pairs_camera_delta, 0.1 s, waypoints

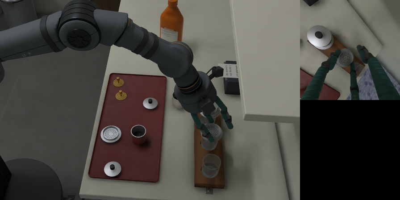R 197 81 1062, 46 60 65, 88 -22 -41, 62. Camera 979, 0 -64 -76

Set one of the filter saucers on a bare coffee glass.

position x=+0 y=+5 z=+5 rotation rx=+0.0 ry=-0.2 rz=-0.4 grip=-39
